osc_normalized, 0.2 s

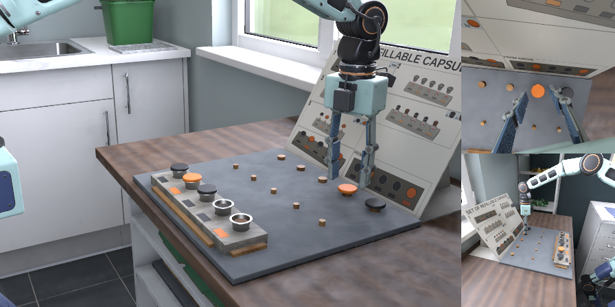R 664 -177 60, 0 0 -100, 26 -97 0, 52. Camera -34 -797 424, 53 77 -34, 82 -57 0

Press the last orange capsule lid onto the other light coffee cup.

[0.001, -0.001, -0.051, 0.000, 0.000, 0.000, 0.24]
